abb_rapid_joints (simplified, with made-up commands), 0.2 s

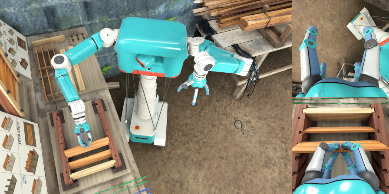R joints 64 62 -65 86 70 -39 153, 653 -288 80, 64 30 -71, -14 -86 -50, 8, tips 0 -11 123, 12 0 123, 0 10 123, -11 0 122. L joints 101 64 -56 99 -66 113 -25, 415 236 343, 0 0 -100, 0 -100 0, 126, tips 0 73 123, 73 0 123, 0 -73 123, -73 0 123. Torso joints 386. Base. Camera 1142 13 1253, -59 -1 -81, -10 99 6
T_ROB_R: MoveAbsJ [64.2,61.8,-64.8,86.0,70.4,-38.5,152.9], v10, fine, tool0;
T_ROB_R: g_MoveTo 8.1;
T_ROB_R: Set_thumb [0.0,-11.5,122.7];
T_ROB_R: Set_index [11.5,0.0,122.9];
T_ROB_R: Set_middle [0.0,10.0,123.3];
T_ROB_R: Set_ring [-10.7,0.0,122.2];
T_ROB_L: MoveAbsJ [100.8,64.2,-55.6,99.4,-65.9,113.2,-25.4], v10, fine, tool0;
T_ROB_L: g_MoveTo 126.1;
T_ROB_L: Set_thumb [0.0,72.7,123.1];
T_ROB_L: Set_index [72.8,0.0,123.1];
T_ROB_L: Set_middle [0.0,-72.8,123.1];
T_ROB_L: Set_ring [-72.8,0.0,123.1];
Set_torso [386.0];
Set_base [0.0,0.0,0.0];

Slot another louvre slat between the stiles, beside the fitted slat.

T_ROB_R: MoveAbsJ [64.2,60.7,-65.0,84.5,70.4,-38.2,152.4], v40, fine, tool0;
T_ROB_R: g_MoveTo 0.0;
T_ROB_R: Set_thumb [0.0,-3.3,118.5];
T_ROB_R: Set_index [-1.5,1.0,115.9];
T_ROB_R: Set_middle [1.0,-3.9,116.1];
T_ROB_R: Set_ring [0.3,1.0,116.2];
T_ROB_L: MoveAbsJ [100.7,64.2,-55.7,99.4,-65.9,113.2,-25.4], v10, fine, tool0;
